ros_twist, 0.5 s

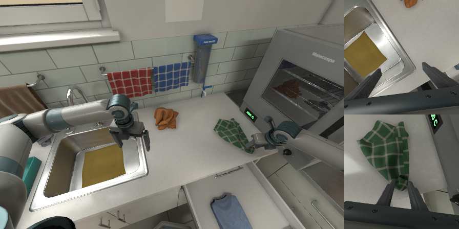R 604 -384 964, 34 3 -94, 8 -100 -1, 39. L 455 241 1058, 0 0 -100, 0 -100 0, 128. Base. Head 8 45. Camera 136 11 1628, 70 10 -71, 14 -99 0

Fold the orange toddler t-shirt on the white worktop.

right_twist: {linear: {x: 0.002, y: 0.004, z: 0.025}, angular: {x: 0.00, y: 0.00, z: 0.00}}
right_gripper: {position: 0.039}
left_twist: {linear: {x: 0.000, y: 0.000, z: 0.000}, angular: {x: 0.00, y: 0.00, z: 0.00}}
left_gripper: {position: 0.128}
cmd_vel: {linear: {x: 0.000, y: 0.000}, angular: {z: 0.000}}
head: {pan: 0.00, tilt: 0.00}
